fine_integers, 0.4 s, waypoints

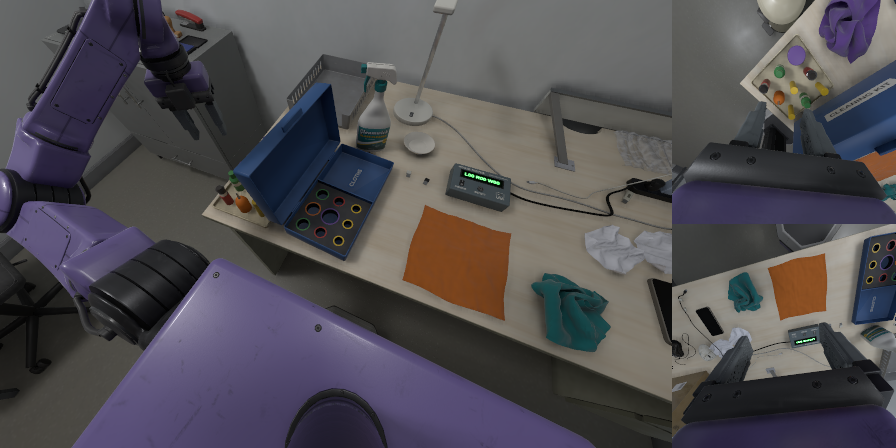R 428 -264 458, 0 0 -100, 0 100 0, 94. L 369 461 240, 0 0 -100, 64 -77 0, 49. Base. Head 25 62. Camera 109 27 582, 43 20 -88, 42 -91 0
42838,-26413,45842,6,-31414,-29,9400,36946,46127,24046,29518,10676,15,4908,0,0,0,4347,10822

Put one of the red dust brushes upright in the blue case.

42834,-26431,45837,5,-31419,-24,9400,33314,47999,17513,31276,2659,49,4608,-1,0,1,4344,10821
